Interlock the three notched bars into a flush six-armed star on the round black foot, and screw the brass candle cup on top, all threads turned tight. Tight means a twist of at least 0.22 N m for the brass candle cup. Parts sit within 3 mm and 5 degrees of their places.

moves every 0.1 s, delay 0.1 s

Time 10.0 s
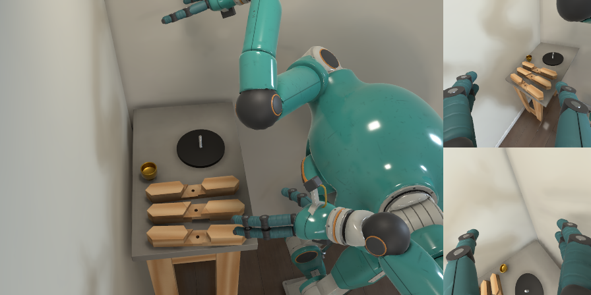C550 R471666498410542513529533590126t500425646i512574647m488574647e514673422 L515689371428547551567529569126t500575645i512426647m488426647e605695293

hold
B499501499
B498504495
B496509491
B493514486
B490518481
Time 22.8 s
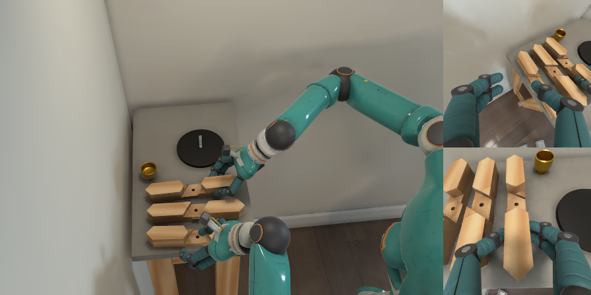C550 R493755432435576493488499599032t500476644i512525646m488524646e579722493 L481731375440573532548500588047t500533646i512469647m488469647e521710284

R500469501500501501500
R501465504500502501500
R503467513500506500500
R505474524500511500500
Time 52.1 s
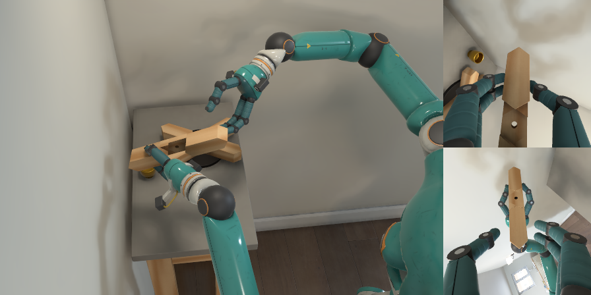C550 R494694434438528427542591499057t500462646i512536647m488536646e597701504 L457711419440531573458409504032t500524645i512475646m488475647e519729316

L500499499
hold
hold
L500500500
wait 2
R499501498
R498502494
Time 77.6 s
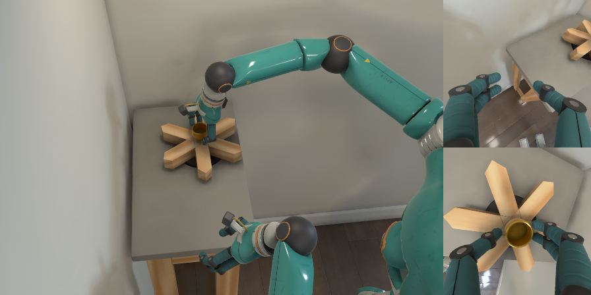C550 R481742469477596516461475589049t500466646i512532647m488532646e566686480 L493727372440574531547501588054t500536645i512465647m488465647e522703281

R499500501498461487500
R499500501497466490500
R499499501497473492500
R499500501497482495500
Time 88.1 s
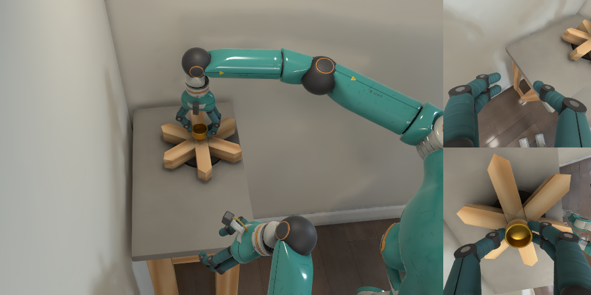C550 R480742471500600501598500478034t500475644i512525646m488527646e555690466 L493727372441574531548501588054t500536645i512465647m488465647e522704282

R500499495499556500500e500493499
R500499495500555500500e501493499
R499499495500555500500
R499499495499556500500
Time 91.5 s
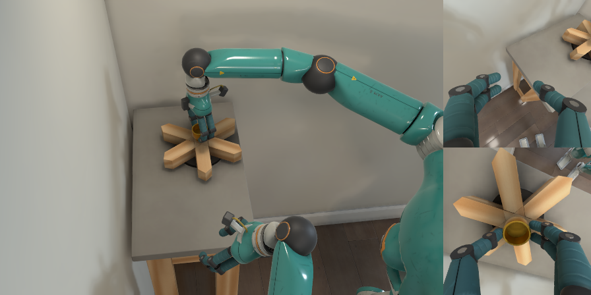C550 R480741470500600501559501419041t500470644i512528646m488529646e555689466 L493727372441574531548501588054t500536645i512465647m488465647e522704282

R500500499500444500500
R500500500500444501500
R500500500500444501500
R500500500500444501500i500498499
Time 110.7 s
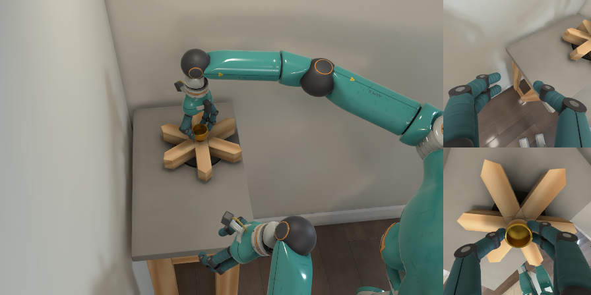C550 R480742470500600501569499573034t500475644i512524646m488527646e554691466 L492727372441574531548501588054t500536645i512465647m488465647e522704282

R501499496499555499500
R501499495499554499500
R500499495499553500500
R500499495499546500500
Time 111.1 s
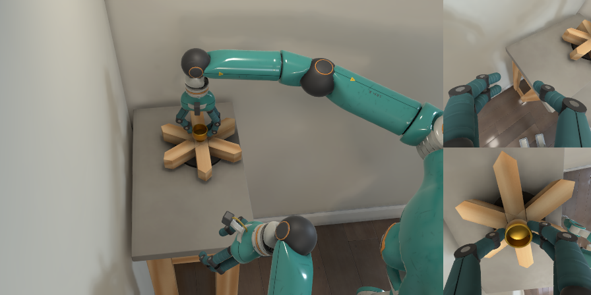C550 R480742471500600501600500500034t500475645i512524646m488527646e554691466 L492727372441574531548501588054t500536645i512465647m488465647e522704282

R499499494499537500500
R498499494500527500500
R498499494500521500500
R498499494499518501500
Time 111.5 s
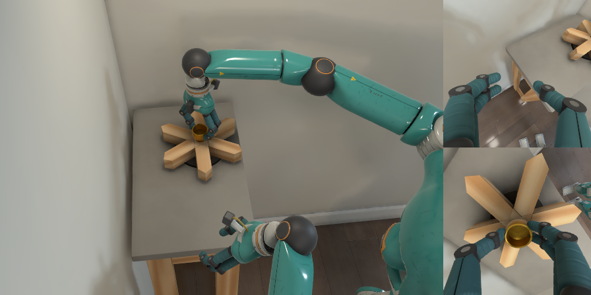C550 R481742471500600502582501442034t500475644i512524646m488527646e555691466 L493727372440574531548501588054t500536645i512465647m488465647e522704282

R498499494499517501500
R497499495499517500500
R497499495500518500500
R497499495500518501500
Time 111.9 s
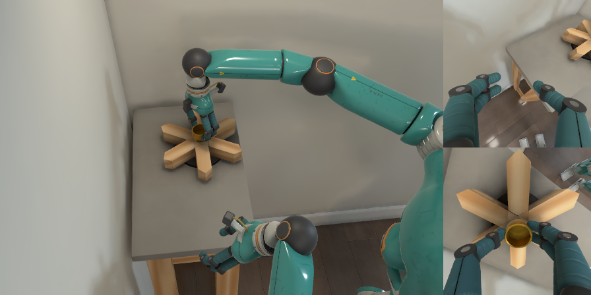C550 R481742471501600501563500422034t500475644i512524646m488527646e555691466 L493727372440574531548501588054t500536645i512465647m488465647e522704281

R497499495499517501500
R497499495499517501500
R496499495500518500500
R496499495500518500500e499496494
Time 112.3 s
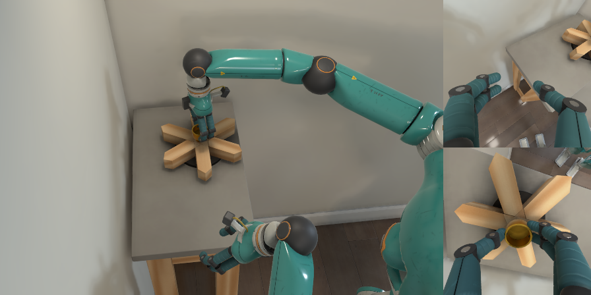C550 R481742471500600501543501410034t500475644i512524646m488527646e555690467 L493727372440574531548501588054t500536645i512465647m488465647e522704281

R496499495499518501500
R496499496499517501500
R496499496500517501500
R497499497500518501500
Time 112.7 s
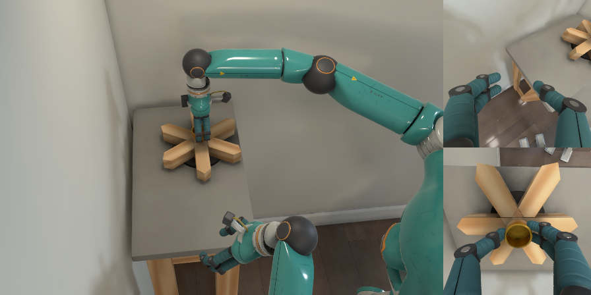C550 R481742470501600501518501402034t500475644i512524646m488527646e555689466 L493727372440574531548501588054t500536645i512465647m488465647e522704282

R497499497500518501500
R497499498500518501500
R497499498499518501500
R496499498499514501500
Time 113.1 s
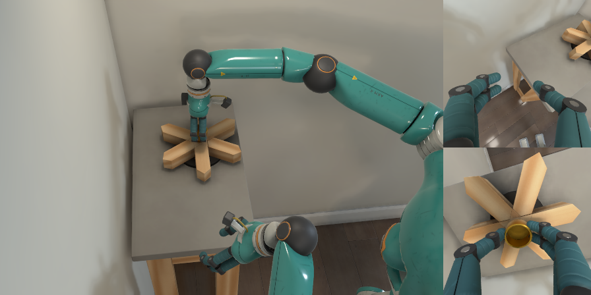C550 R481742470500600501492501400034t500474645i512523646m488527646e555689467 L493727372440574531548501588054t500536645i512465647m488465647e522704281

R496499499500509500500
R497499499500507500500
R499500500500498500500
R499500500500495501500
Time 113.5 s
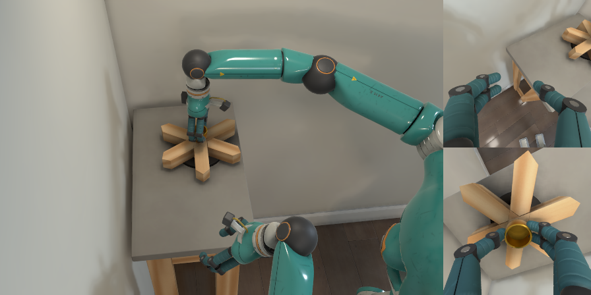C550 R481742469501600501477501403033t500475644i512523646m488527646e555689466 L493727372440574531547501588054t500536645i512465647m488465647e522704281

hold
R499500500
hold
Rt500514496i500489497m500487497
Rt500499500i500499500m500499500
Rt500499500i500501500m500501500
Rt500498500i500503500m500503500
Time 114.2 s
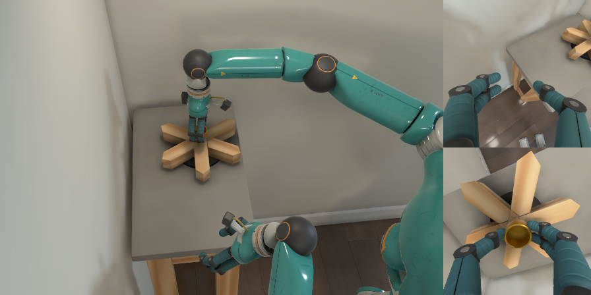C550 R481742469500600501481501402036t500472645i512524646m488528647e556689467 L493727372440574531547501588054t500536645i512465647m488465647e522704281

Rt500497500i500504500m500504500
Rt500492500i500510500m500508500
Rt500483501i500519500m500515500
hold
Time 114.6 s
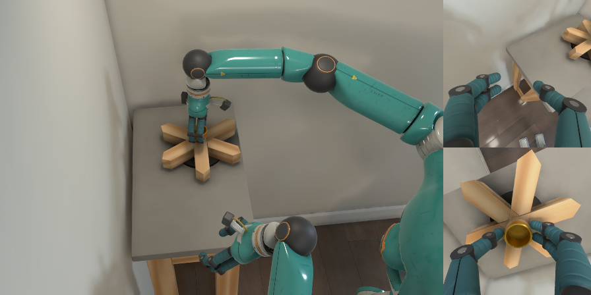C550 R481742470500600501481501402049t500467645i512531647m488534647e556689467 L492727372441574531548501588054t500536645i512465647m488465647e522704281

Rt500490500
hold
hold
hold
R500498500
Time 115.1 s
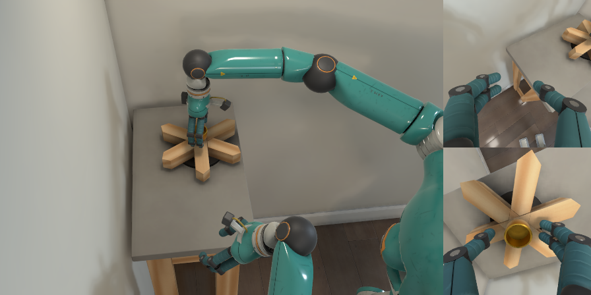C550 R481742470500600501481501402074t500454645i512545646m488545647e556689467 L493727372441574531548501588054t500536645i512465647m488465647e522704282

R500495500
R500488500
R500480500
R501472500500500501500
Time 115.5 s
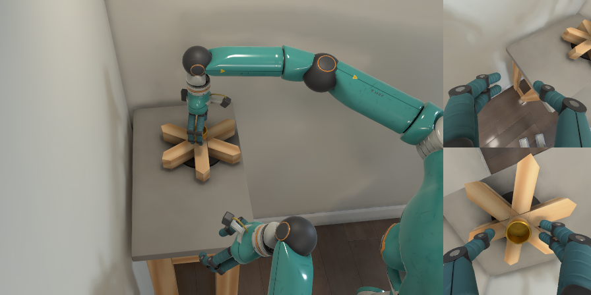C550 R481738470500600501481501402074t500454645i512545646m488545647e555688466 L493727372441574531548501588054t500536645i512465647m488465647e522704282

R504467499501500502500
R508470498502500505500
R513479497502500509500
R517487496503500511500
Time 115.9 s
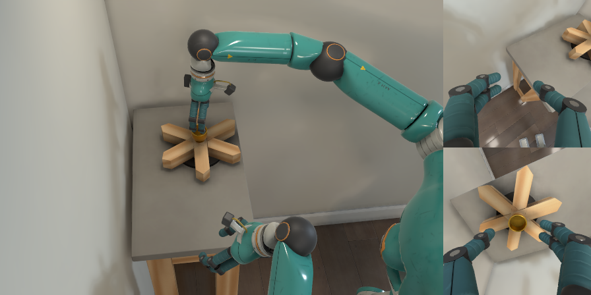C550 R483726469494600503481502402074t500454645i512545646m488545647e559681468 L492727372441574531548501588054t500536645i512465647m488465647e522704281

R519489495503500512500
R522490494503500514500
R526492493504500516500
R527494492504500516500
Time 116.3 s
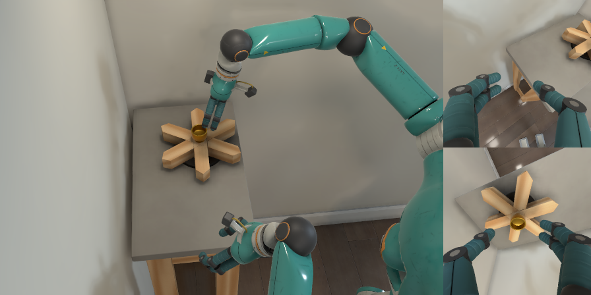C550 R492722467474596508480503402074t500454645i512545646m488545647e575674484 L492727372441574531548501588054t500536645i512465647m488465647e522704281

R525495492504499515500
R520495494504499513500
R515496495503500510500
R510498496501500506500
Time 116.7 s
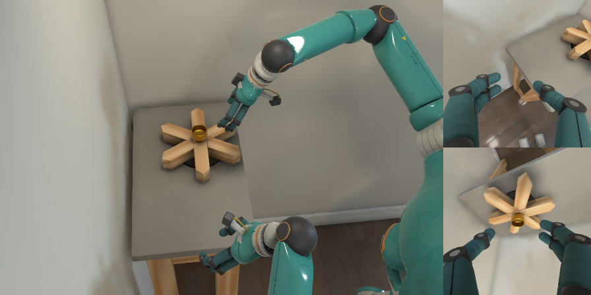C550 R500719465455588514480505402074t500454645i512545646m488545647e591673494 L493727372441574531548501588054t500536645i512465647m488465647e522704281

R505499498
R502500500500499501500
R501500500
hold
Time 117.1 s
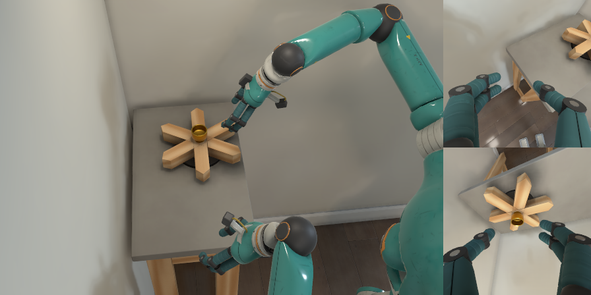C550 R503719464450585514480505402074t500454645i512545646m488545647e595673496 L492727372441574531548501588054t500536645i512465647m488465647e522704281

hold
hold
hold
hold
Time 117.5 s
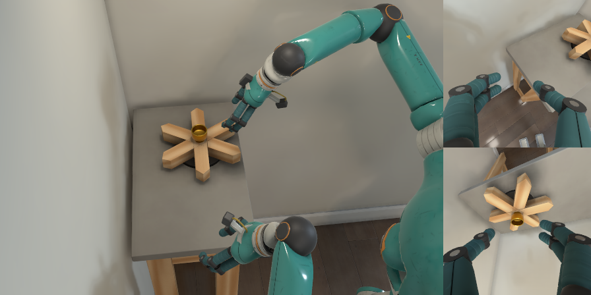C550 R503719463450585514480505402074t500454645i512545646m488545647e595673496 L493727372441574531548501588054t500536645i512465647m488465647e522704281

hold
hold
hold
hold
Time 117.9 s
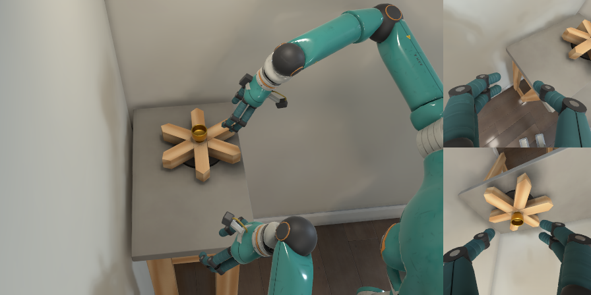C550 R503719463450585514480505402074t500454645i512545646m488545647e595673496 L493727372441574531548501588054t500536645i512465647m488465647e522704282

done
